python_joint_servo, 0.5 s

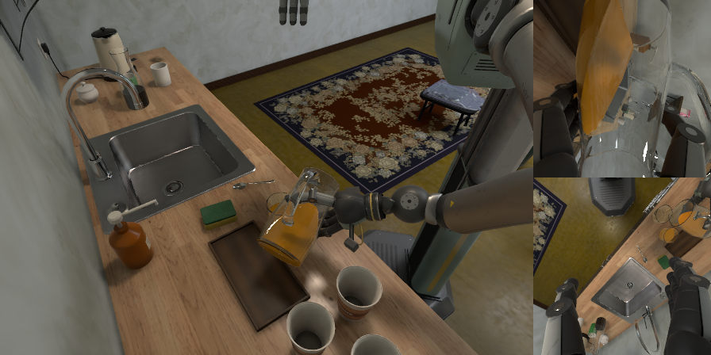R joints 145 -7 -116 78 -70 59 83, 480 80 495, 0 0 -100, 0 100 0, 126, tips 0 -75 145, 23 74 147, 0 74 147, -23 74 147. L joints 11 89 -92 127 65 -17 -114, 408 414 148, 93 -2 -36, 35 18 92, 102, tips 0 59 146, 23 -64 147, 0 -60 147, -23 -57 146. Torso joints 915. Camera 350 888 716, 20 -70 -69, -97 -24 -5
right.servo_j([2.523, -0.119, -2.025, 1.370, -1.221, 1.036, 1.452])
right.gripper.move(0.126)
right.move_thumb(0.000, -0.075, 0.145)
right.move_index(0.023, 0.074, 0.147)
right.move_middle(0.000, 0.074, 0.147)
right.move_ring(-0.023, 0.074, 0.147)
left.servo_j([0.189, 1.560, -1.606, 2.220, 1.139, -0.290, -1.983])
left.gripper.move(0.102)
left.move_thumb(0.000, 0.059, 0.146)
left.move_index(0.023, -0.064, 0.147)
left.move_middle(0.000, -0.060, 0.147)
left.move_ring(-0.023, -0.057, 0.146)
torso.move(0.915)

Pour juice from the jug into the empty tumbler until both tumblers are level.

right.servo_j([2.523, -0.115, -2.023, 1.375, -1.221, 1.033, 1.454])
left.servo_j([0.172, 1.512, -1.616, 2.214, 1.223, -0.294, -2.126])
left.gripper.move(0.087)
left.move_thumb(0.000, 0.028, 0.145)
left.move_index(0.023, -0.043, 0.149)
left.move_middle(0.000, -0.038, 0.149)
left.move_ring(-0.023, -0.036, 0.147)
